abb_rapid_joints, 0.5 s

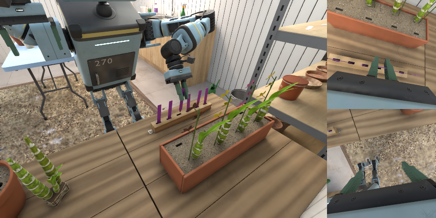R joints 29 130 35 123 140 -90 47, 325 -285 354, 0 0 -100, 0 -100 0, 110. L joints 136 41 -110 120 -122 68 -91, 556 154 139, 59 -6 -80, -2 -100 6, 17. Torso joints 362. Base. Camera 980 -227 501, -67 43 -60, 54 84 0
T_ROB_R: MoveAbsJ [29.4,130.2,34.7,123.5,140.5,-89.8,46.7], vmax, fine, tool0;
T_ROB_R: g_MoveTo 110.0;
T_ROB_L: MoveAbsJ [136.1,41.1,-109.7,120.4,-121.7,67.6,-91.5], vmax, fine, tool0;
T_ROB_L: g_MoveTo 17.1;
Set_torso [362.2];
Set_base [0.0,0.0,0.0];

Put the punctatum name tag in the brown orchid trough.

T_ROB_R: MoveAbsJ [29.4,130.3,34.7,123.5,140.5,-89.7,46.7], vmax, fine, tool0;
T_ROB_L: MoveAbsJ [140.6,41.9,-108.0,104.4,-109.9,65.1,-112.0], vmax, fine, tool0;
T_ROB_L: g_MoveTo 14.1;
